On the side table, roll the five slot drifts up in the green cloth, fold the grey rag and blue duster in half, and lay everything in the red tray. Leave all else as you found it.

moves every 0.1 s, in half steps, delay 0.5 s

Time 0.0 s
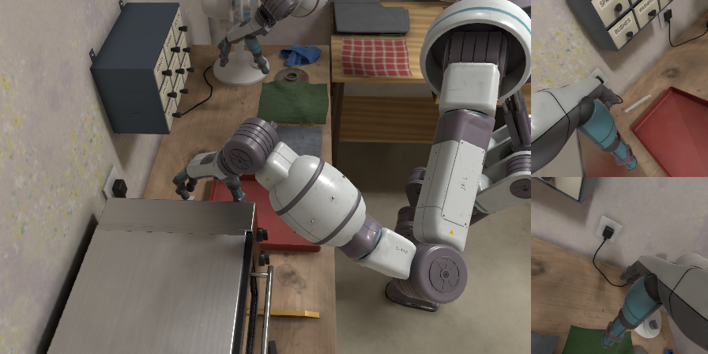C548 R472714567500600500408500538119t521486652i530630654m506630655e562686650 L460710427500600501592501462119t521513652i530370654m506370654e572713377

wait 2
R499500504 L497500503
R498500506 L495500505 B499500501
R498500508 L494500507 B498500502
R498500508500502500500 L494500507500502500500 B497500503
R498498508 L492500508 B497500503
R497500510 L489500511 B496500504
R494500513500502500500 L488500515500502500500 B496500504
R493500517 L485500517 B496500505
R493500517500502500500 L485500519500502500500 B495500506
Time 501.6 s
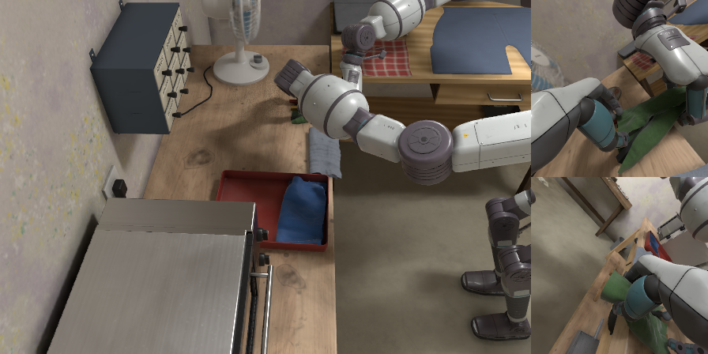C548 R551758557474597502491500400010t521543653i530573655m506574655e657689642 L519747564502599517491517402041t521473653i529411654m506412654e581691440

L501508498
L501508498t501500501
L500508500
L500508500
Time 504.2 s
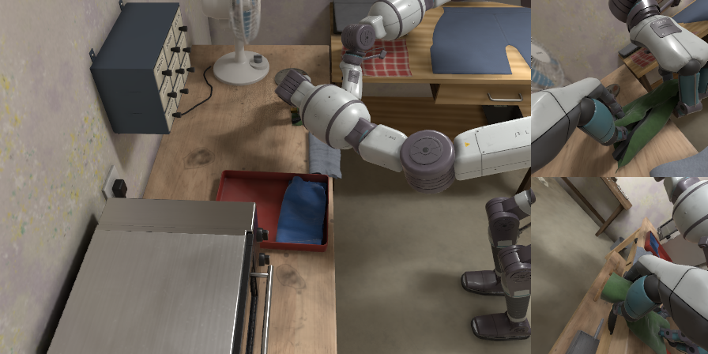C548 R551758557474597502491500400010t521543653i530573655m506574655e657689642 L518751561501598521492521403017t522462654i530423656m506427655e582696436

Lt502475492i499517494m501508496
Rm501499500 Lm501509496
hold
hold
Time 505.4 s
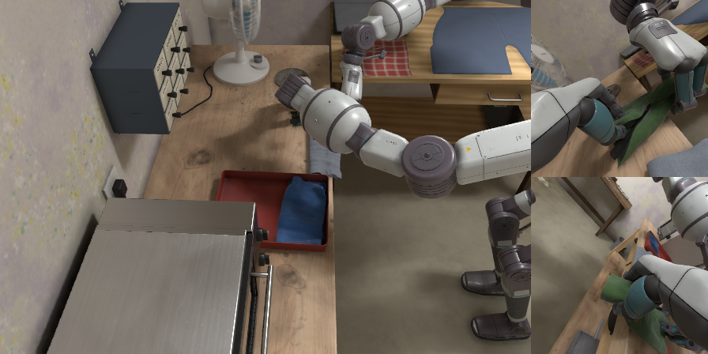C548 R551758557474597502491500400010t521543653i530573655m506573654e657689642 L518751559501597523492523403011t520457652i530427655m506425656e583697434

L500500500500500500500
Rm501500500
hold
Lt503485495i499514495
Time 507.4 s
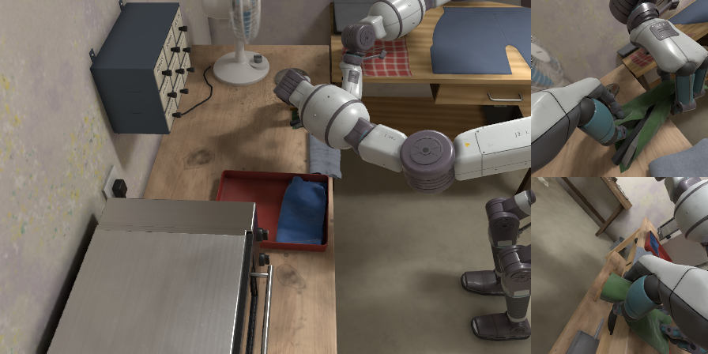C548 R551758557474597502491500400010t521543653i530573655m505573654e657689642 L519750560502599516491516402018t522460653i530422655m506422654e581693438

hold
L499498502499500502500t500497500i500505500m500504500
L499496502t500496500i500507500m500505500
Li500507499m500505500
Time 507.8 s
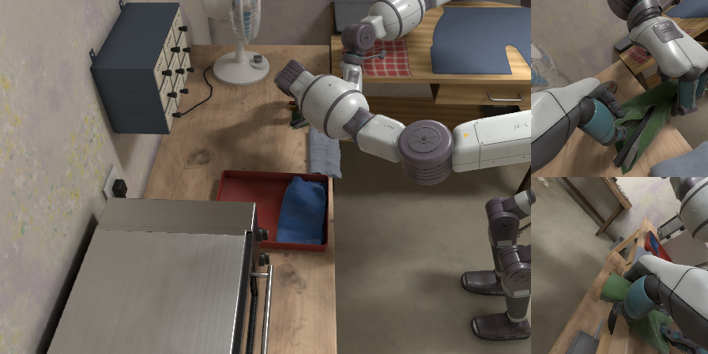C548 R551758557474597502491500400010t521543653i530573655m506573654e657689642 L519750560502599510491510401019t522461653i530421655m506422655e581691440

L500498500502500501500t500496500i500507499m500505500
Rm499500500 Lt500496500i500506500m500505500
Lm500505500
Lt499496500i500505500m500506500
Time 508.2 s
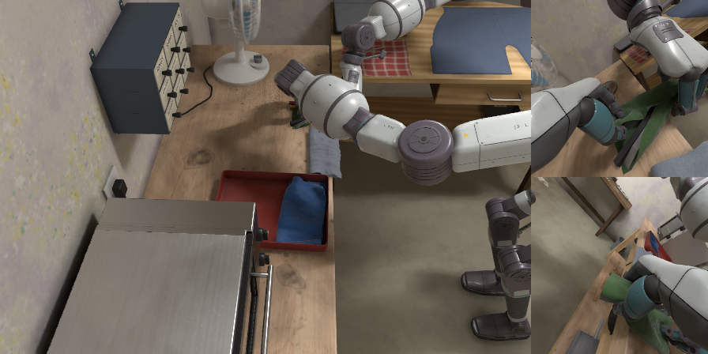C548 R551758557474597502491500400010t521543653i530573655m506573654e657689642 L519750560501600510491510401013t522458653i530426655m506426655e581690440

Lt499496500i500506499m500506500
Lt500496500i500506499m500506500
Lt500495500
Lt501493500
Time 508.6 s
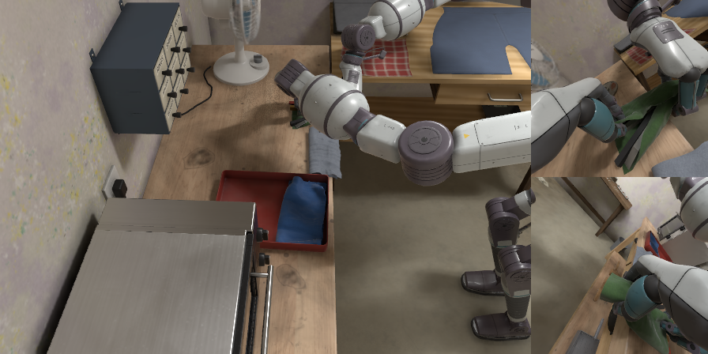C548 R551758557474597502491500400010t521543653i530573655m505573654e657689642 L519749560501599511491511401002t522454653i530433655m506432655e581691439

Rm501500500 Lt501491498i499507498m500503499
Lt502482494i499514495m501506497
Lt503474489i499520492m501509495
Lt503472489i499519492
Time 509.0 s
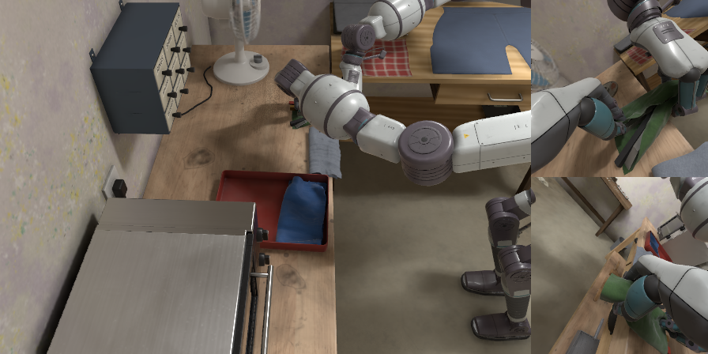C548 R551758557474597502491500400010t521543653i530573655m505574654e657689642 L519749560501599511491511401000t521453654i530436655m506438655e581691439

Rm500499500
Li492513494
hold
Li493514494
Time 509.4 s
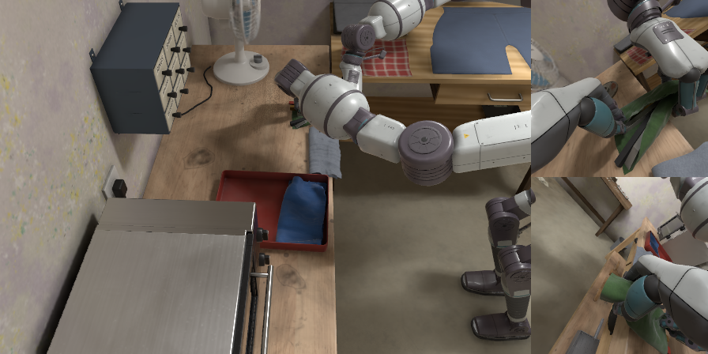C548 R551758557474597502491500400010t521543653i530573655m506574655e657689642 L519749560501599511491511401000t521452654i533438655m506441654e581691439

Li497517493
hold
Rm499500500
Li501519492
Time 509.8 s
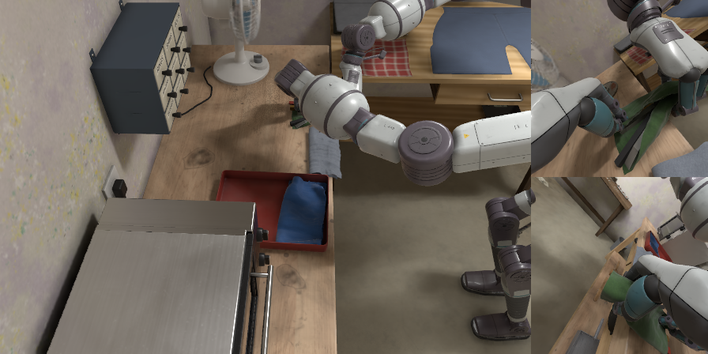C548 R551758557474597502491500400010t521543653i530573655m506573655e657689642 L519749560501599511491511401000t518444652i531438655m505440654e581691439

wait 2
L501498498498500499500
Rm500500499 L502496494
L500492492496498501500
L501492490496498501500
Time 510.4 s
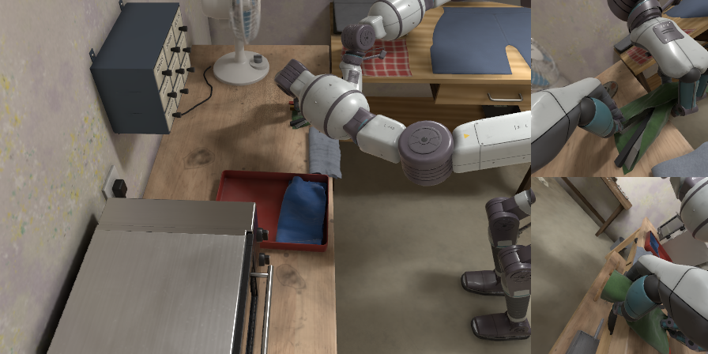C548 R551758557474597502491500400010t521543653i530573655m505573655e657689642 L519749560501599511491511401000t516446652i527436655m505439655e581691439

Rm501500500 L500490485496496501500
L501494482494496500500
L501494482492498500500
L500494484492498500500
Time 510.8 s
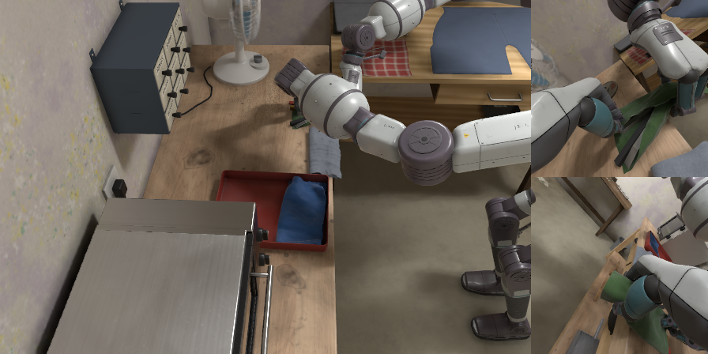C548 R551758557474597502491500400010t521543653i530573655m505573654e657689642 L519749559501600509492509401000t516446652i527436655m505439655e580690438

L500496484494496500500e495482486
L503498482494496500500
L501498480494498500500
L501498480494498500500
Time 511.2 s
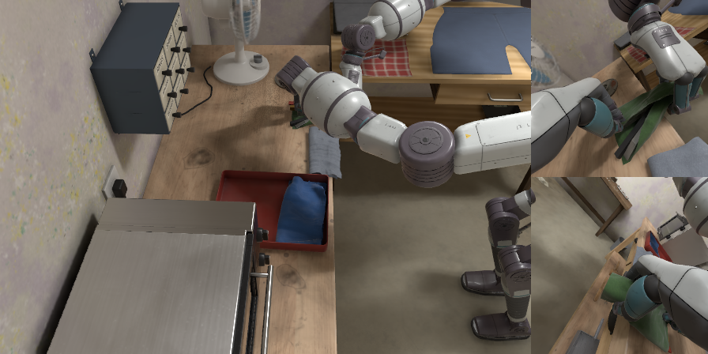C548 R551758557474597502491500400010t521543653i530573655m506574654e657689642 L519747555500600505494505400000t516446652i527436655m505439655e579687435

L500496484494498500500
L501498488496498499500
Rm499499501 L500500492496498499500
L502500494
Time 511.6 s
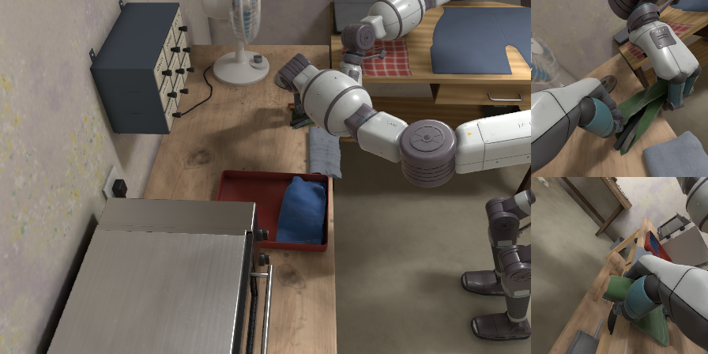C548 R551758557474597502491500400010t521543653i530573655m506574654e657689642 L519746551500600500496500400000t516446652i527436655m505439655e579684433

hold
hold
hold
Rm500500499 L499500498
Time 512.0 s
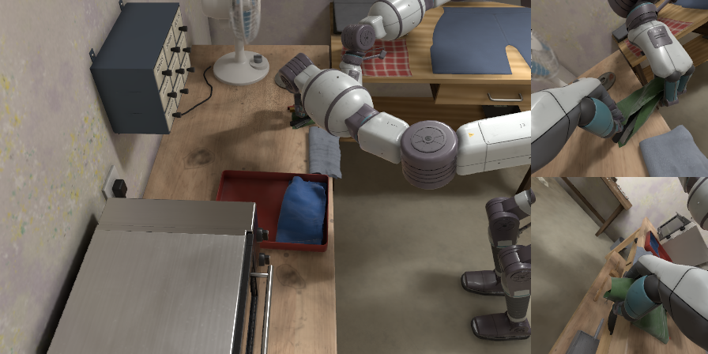C548 R551758557474597502491500400010t521543653i530573655m506574654e657689642 L519746548500600497498497400000t516446652i527436655m505439655e578683431

L499502496498498501500
L500502492
L501500488496496499500
Rm501499500 L500500484496496499500
L500500484494496500500
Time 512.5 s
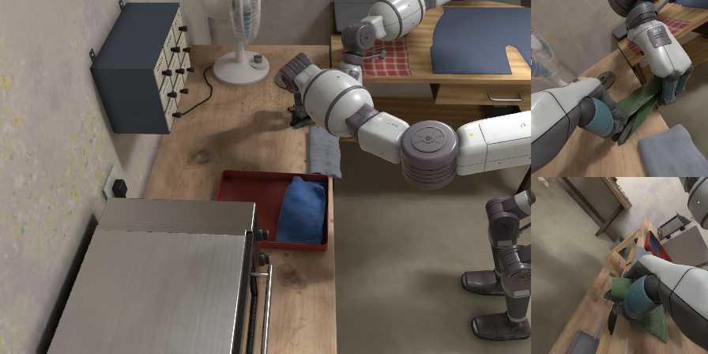C548 R551758557474597502491500400010t521543653i530573655m505573655e657689642 L519746548500600496498496400000t516446652i527436655m505439655e578683430

L503502482494494500500
L502502484494494500500
L503504482494494500500
L503504482494496498500
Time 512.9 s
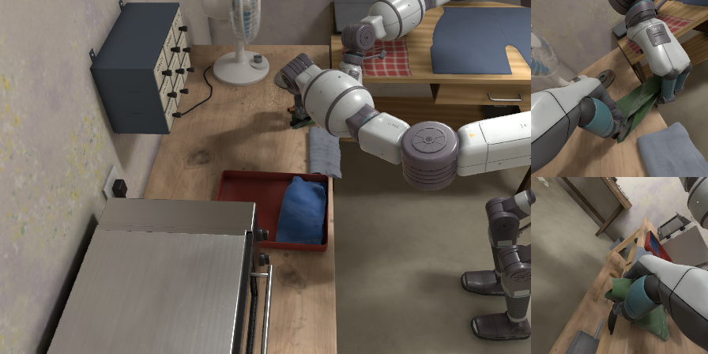C548 R551758557474597502491500400010t521543653i530573655m505574654e657689642 L519746546500600494500494400000t516446652i527436655m505439655e578682428

Rm500500499 L503506482494496498500e499490487
L502508484494494500500e500488485
L502508484494494500500e499492487
L504508485496496499500e501498488
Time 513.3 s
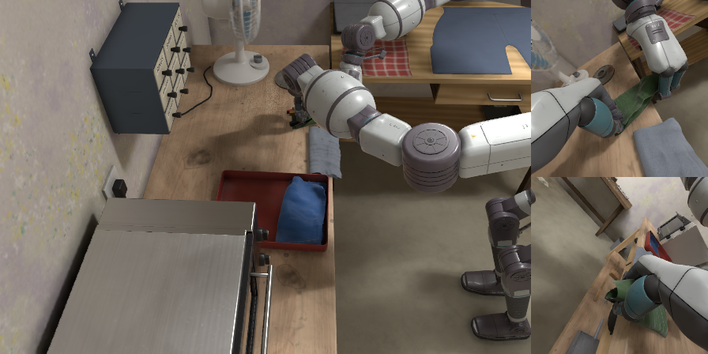C548 R551758557474597502491500400010t521543653i530573655m506573655e657689642 L520746542500600490504490401000t516446652i527436655m505439654e578681426

Rm499499500 L504506486496496499500
L503506488496496499500
L503506490496496499500
L500504492
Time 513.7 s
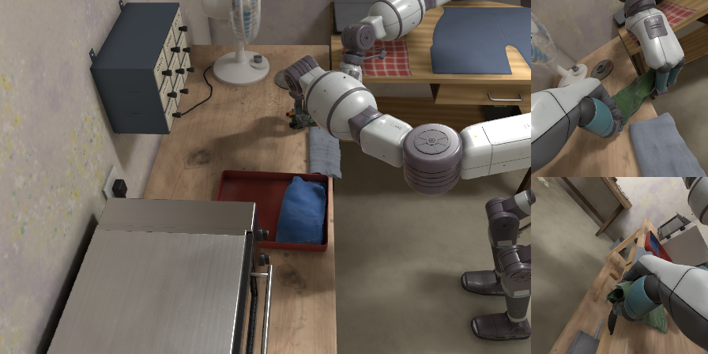C548 R551758557474597502491500400010t521543653i530573655m506574654e657689642 L520748539501599486509486401000t516446652i527436655m505439654e578679423

Rm500499500
hold
hold
Rm501499500
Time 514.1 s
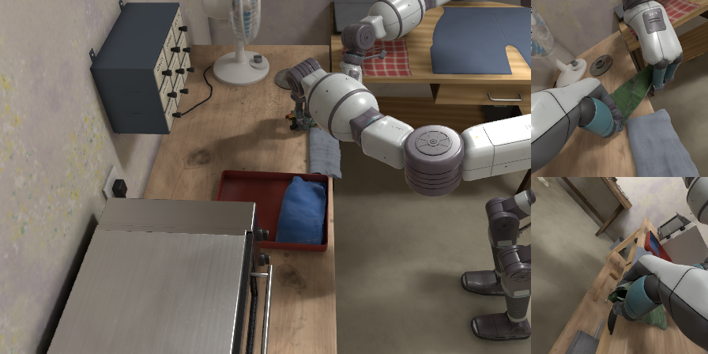C548 R551758557474597502491500400010t521543653i530573655m505574654e657689642 L521749536502599484511483402000t516446652i527436655m505439654e578679422

L500502500t508479492m501507496
L500502494t507489496i501511496m501500498
L501504490498500501500t506507500i502494500m500490501
L501504488t505518501i502484500m500485501
